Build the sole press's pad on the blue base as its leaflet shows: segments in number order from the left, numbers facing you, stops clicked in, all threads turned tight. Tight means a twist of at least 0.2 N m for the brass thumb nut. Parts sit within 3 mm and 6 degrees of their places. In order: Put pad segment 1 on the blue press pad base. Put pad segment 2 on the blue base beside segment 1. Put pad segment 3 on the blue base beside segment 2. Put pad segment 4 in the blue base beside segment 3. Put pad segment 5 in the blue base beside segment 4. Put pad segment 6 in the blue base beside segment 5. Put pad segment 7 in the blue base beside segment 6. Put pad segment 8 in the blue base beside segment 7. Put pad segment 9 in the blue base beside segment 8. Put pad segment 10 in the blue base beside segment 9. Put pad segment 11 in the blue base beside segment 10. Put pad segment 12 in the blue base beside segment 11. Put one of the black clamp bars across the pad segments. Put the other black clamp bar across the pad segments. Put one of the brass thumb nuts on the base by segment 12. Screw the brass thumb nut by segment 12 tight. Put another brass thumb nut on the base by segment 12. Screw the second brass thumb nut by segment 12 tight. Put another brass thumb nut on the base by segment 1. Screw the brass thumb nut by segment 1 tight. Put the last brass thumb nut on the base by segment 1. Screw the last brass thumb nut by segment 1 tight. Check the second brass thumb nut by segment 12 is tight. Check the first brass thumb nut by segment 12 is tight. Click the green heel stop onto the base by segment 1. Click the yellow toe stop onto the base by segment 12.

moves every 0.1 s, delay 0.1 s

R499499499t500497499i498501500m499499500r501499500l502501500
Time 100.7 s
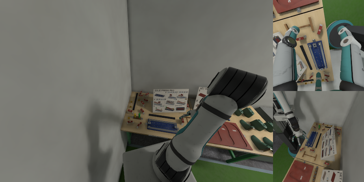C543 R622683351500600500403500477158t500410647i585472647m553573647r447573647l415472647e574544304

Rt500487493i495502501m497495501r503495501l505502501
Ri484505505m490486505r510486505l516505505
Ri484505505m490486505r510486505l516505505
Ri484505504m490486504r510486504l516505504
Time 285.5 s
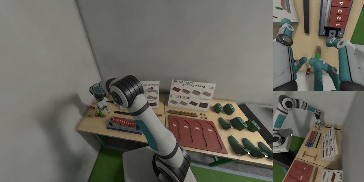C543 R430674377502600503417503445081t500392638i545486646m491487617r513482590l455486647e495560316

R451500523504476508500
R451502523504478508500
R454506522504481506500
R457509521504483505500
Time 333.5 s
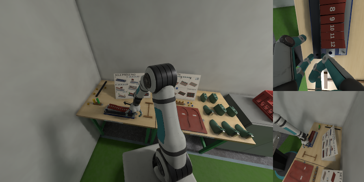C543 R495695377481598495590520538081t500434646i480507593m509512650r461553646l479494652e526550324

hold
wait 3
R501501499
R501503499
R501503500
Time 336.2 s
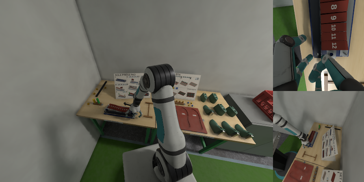C543 R495696377481598495590520539083t500434646i480507593m509514645r461553646l475492651e525551325

R500474502l500500499
R497474505m500498500l496498499
R492481511m499497499l493498499
R489490516m499497499l493498499
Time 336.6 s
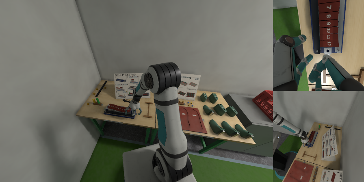C543 R494686379481598495590520539086t500434646i480507593m512518648r461553646l474491650e527547320

R489497515l496499499
R492498512l500500498
R497499507m499499500l502500498
R500499502l502500498
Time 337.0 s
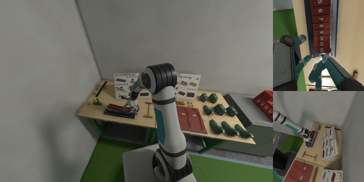C543 R489685385481598494590520539084t500434646i480507593m511516647r461553646l469490649e525549322

hold
Rl500500499
Rt500496500i501500508m504506499r506492500l498500499
Ri505498513r509488500
Ri505498513m504506499r508488500
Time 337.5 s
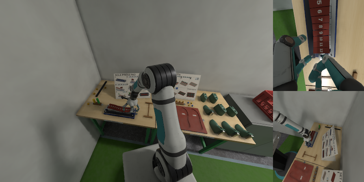C543 R489685385481598495590520539084t500434646i480507594m511516647r462552646l471490647e525549323

Ri506498513m504505501r506492500
Ri507498512
Ri508498512
Ri508497512
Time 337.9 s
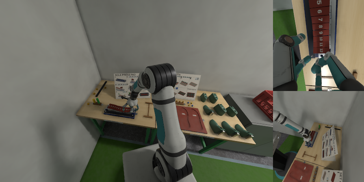C543 R489685385481598495590520539082t500431646i486504610m516522646r471540646l469490646e525549323

Ri509497511
Ri510497511
Ri510497511
Ri511496510
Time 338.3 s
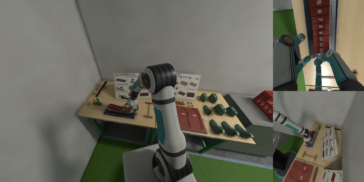C543 R489685385481598495590520539082t500431646i496501624m516523647r471540646l469490646e525549323

Ri512496509
Ri512496509
Ri494502500r506492500
Ri513496508r504495502
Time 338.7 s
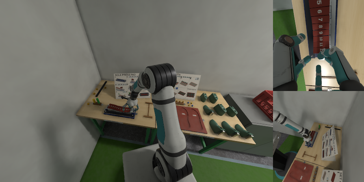C543 R489685385481598495590520539082t500431646i510497636m516523647r471540646l469490646e525549323

Ri514496507r505494502
Ri514496507r509487496
Ri513496505r509487496
Ri510496503r509487495
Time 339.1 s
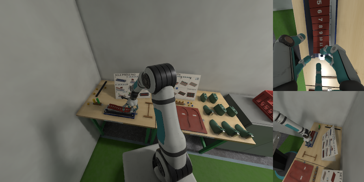C543 R489685385481598495590520539075t500431646i521494643m516523647r477532648l469490646e525549323

Rr509488494
Rr508488493
Rr508489493
Rr508489492
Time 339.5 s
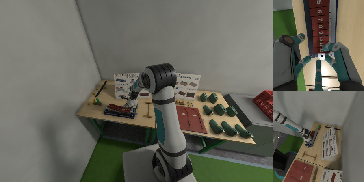C543 R489685385481598495590520539062t500431646i530490646m516523647r489516640l469490646e525549323

Rr508490491
Rr507490491
Rr507491490
Rr506491489
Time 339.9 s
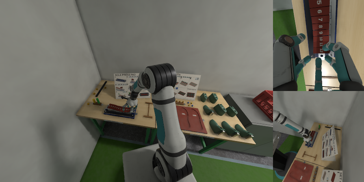C543 R489685385481598495590520539052t500431646i531490646m516523647r497504631l469490646e525549323

Rr506492489
Rr505492489
Rr505493488
Rr505494488
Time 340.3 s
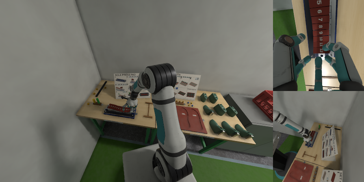C543 R489685385481598495590520539054t500431646i531490646m516523647r504494618l469490646e525549323

Rr504494488
Rr504495487
Rr503496487
Rr503496489
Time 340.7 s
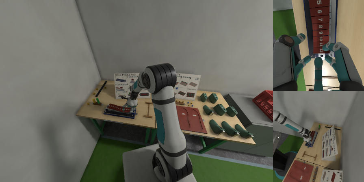C543 R489685385481598495590520539060t500431646i531490646m516523647r510487604l469490646e525549323

hold
hold
Rm496494501
Rm491488493
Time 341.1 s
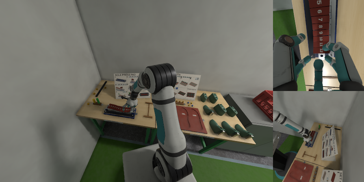C543 R489685385481598495590520539063t500431646i531490646m516523647r512483594l469490646e525549323

Rm491488493
Rm491488493
Rm492489491
Rm492489491
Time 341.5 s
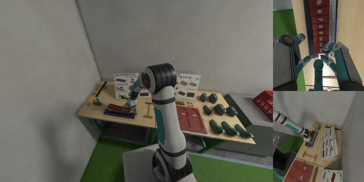C543 R489685385481598495590520539054t500431646i531490646m508511641r513483593l469490646e525549323

Rm493489490
Rm493490490
Rm493491489
Rm494491489
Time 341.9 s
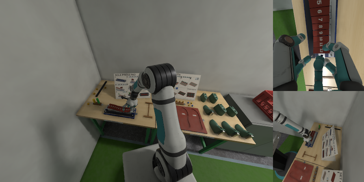C543 R489685385481598495590520539046t500431646i531490646m499498630r513483593l469490646e525549323

Rm494492489
Rm495493490
R501498499m496495492
R501491499m497496494
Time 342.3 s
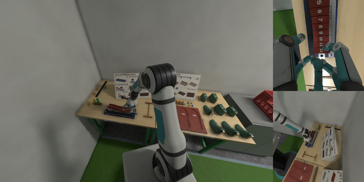C543 R489685385481598495590520539054t500431646i531490646m492489619r513482592l469490646e525549323

R501483500
R501481499
R501485499
R501492499
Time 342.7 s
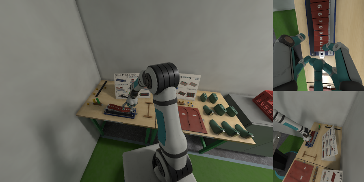C543 R489679385481598495590520539056t500431646i531490646m491488617r513482591l469490646e526547319

hold
R501498500
hold
hold
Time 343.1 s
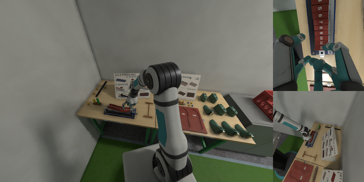C543 R489677385481598495590520539056t500431646i531490646m491488617r513482591l469490646e526546318

hold
B502502500
B507507500
B515514500
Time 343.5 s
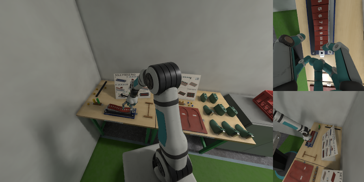C543 R489677385480598495590520539056t500431646i531490646m491488617r513482591l469490646e526546318

B523522501
B529529501
B535534501
B540538501
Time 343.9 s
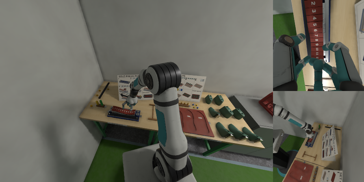C543 R489677386480598495590520539056t500431646i531490646m491488617r513482591l469490646e528546317

B544542501
B546545501
B547546501
B547546501
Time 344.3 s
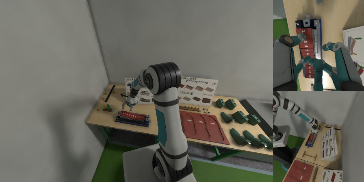C543 R489677385481598495590520539056t500431646i531490646m491488617r513482591l469490646e529546316

B546544501
B543541501
R502499499 B539537501
B534533501
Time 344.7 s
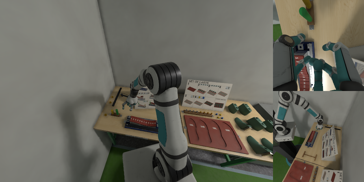C543 R489677385481598494590520539056t500431646i531490646m491488617r513482591l469490646e529546316

B528527501
B521520501
B513513501
hold
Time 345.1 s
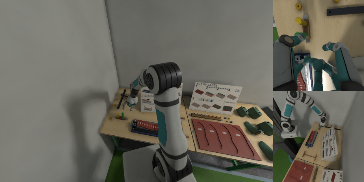C543 R490677385481598495590520539056t500431646i531490646m491488617r513482591l469490646e528546317

hold
hold
hold
hold
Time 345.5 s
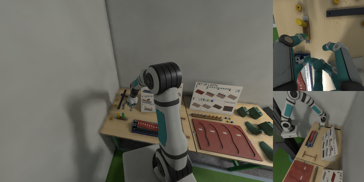C543 R489677385480598495590520539056t500431646i531490646m491488617r513482591l469490646e526546318

hold
hold
hold
R494497503501496500500
R486497509502490499500
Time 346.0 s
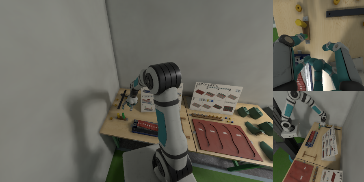C543 R489677385481598495590520539056t500431646i531490646m491488617r513482591l469490646e526546318

R476503515503480498500
R469510518503472497500
R466513520503466497500
R466514520503463497500
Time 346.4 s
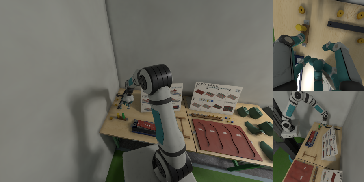C543 R479679392485599493576516563056t500431646i531490646m491488617r513482591l469490646e520552324

R467514520503462497500
R467515520502462497500
R469515519501467498500
R473515516501473499500
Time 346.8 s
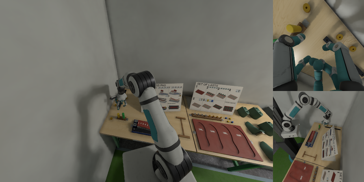C543 R464686401495599491529510595056t500431646i531490646m491488617r513482590l469490646e509565333

R481514511500481499500
R488512507500489500500
R495507503501495501500
hold
